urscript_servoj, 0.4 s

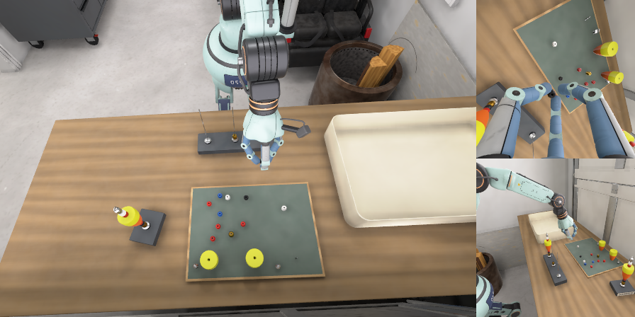R joints -4 17 91 -2 40 64, 578 32 158, 36 1 -93, 48 -86 17, 14, tips 0 -16 146, 11 7 145, -13 8 146. Torso joints 206. Base. Camera 842 -24 689, -46 -1 -89, 5 100 -4
servoj([-0.0622, 0.2957, 1.5961, -0.0369, 0.7067, 1.1201])
rq_move(230)
set_thumb([0.000, -0.016, 0.146])
set_index([0.011, 0.007, 0.145])
set_middle([-0.013, 0.008, 0.146])
set_torso([0.206])
set_base([0.000, 0.000, 0.0000])

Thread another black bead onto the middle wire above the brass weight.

servoj([-0.0089, 0.0645, 1.7905, -0.0315, 0.7536, 1.1274])
rq_move(234)
set_thumb([0.000, -0.015, 0.146])
set_index([0.011, 0.006, 0.145])
set_middle([-0.012, 0.007, 0.145])
